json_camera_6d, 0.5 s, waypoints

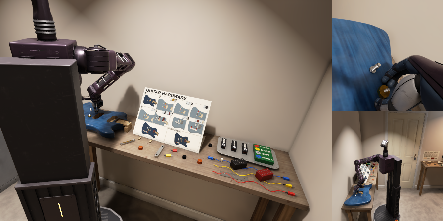R -476 1 1272, -7 90 43, -21 -44 87, 27, tips 13 19 104, 20 59 105, 6 59 105, -8 34 55, -18 33 49. Base. Camera 657, 7 -90 -44
{"arm": {"position": [-0.476, 0.001, 1.272], "rotation": [-0.975, 0.035, -0.221, -0.214, -0.438, 0.873], "gripper": 0.027, "thumb": [0.013, 0.019, 0.104], "index": [0.020, 0.059, 0.105], "middle": [0.006, 0.059, 0.105], "ring": [-0.008, 0.034, 0.055], "little": [-0.018, 0.033, 0.049]}, "base": [0.000, 0.000, 0.000]}

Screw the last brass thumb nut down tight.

{"arm": {"position": [-0.477, 0.001, 1.272], "rotation": [-0.301, 0.400, -0.866, -0.951, -0.192, 0.241], "gripper": 0.028, "thumb": [0.013, 0.019, 0.104], "index": [0.020, 0.059, 0.105], "middle": [0.006, 0.059, 0.105], "ring": [-0.008, 0.034, 0.055], "little": [-0.018, 0.033, 0.049]}, "base": [0.000, 0.000, 0.000]}
